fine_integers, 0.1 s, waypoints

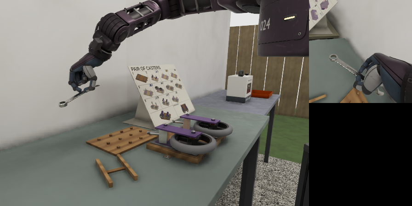R 506 -282 206, 1 3 -100, 95 -32 0, 4, tips 15 26 91, 15 47 92, 6 38 53, -8 36 47, -18 36 43. Base. Camera 324 336 307, -4 -98 -21, -100 4 1
50635,-28231,20552,-25404,-18167,-405,388,1524,2585,9113,1530,4714,9234,555,3753,5265,-811,3567,4715,-1834,3562,4257,0,0,0

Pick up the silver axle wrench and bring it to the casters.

50625,-28176,20595,-25454,-18112,-428,51,1488,3383,8715,1624,4065,8870,555,3755,5258,-821,3491,4775,-1781,3470,4350,-3875,-3270,766
